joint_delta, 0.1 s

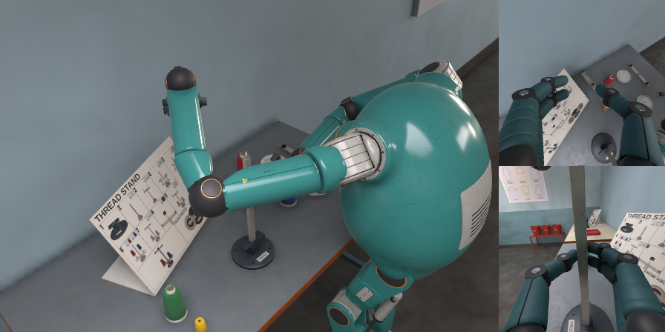R joints 67 13 -81 97 124 8 22, 292 305 234, 1 100 -1, 100 -1 0, 8, tips 0 -12 145, 12 12 146, -12 13 146. L joints 58 81 -15 104 -86 73 -90, 542 300 433, 57 -41 -71, -59 -81 0, 40, tips 0 29 145, 12 -28 147, -12 -27 146. Torso joints 471. Base. Camera -401 975 1088, 57 -55 -61, -73 -69 -5

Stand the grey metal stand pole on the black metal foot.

R491498504497493494499492t500525487i500477488m500477488 Lt500500500i500500500m500500500
